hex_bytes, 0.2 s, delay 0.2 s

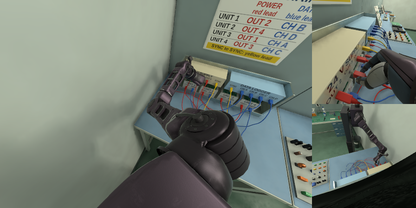R 280 494 530, 28 82 50, 87 0 -50, 3, tips 13 28 104, 13 50 105, 5 37 54, -8 36 48, -18 35 43. Base. Head -45 55. Camera 1526, 0 82 57, 100 0 0

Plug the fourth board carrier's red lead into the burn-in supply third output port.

8188018118138307DDFFF800800800800800800800800800800800800800800800800800800800800
